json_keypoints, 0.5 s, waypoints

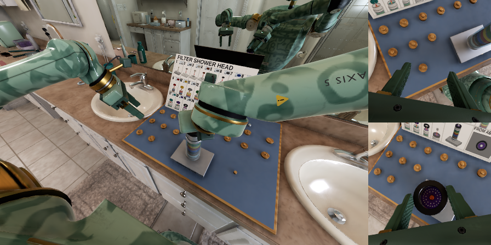R 411 112 213, 49 33 -81, 55 -83 0, 57. L 408 333 207, 35 -32 -88, -66 -75 1, 64. Base. Camera 157 34 493, 64 29 -71, 42 -91 0
{"right": {"points": [351.9, 72.3, 310.2, 389.5, 144.1, 213.5, 432.4, 79.6, 213.4]}, "left": {"points": [365.9, 370.7, 312.5, 380.8, 301.1, 207.2, 436.0, 364.4, 206.6]}, "base": [0.0, 0.0, 0.000]}

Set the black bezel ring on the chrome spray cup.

{"right": {"points": [352.8, 70.5, 300.2, 392.1, 139.6, 203.5, 431.5, 80.4, 203.4]}, "left": {"points": [365.1, 370.8, 311.9, 380.0, 301.2, 206.5, 435.2, 364.5, 206.0]}}
